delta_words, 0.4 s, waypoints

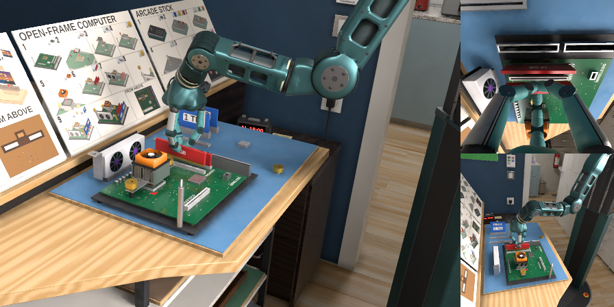R -78 476 1083, -3 100 -4, 54 -2 -84, 2, tips 0 -6 152, 6 3 151, -13 8 152. Base. Camera 563, 3 41 91, 100 -7 0

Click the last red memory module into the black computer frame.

R down 2 cw 1 tipright 1 open 5t500516490i481489486m521488486 B500500500
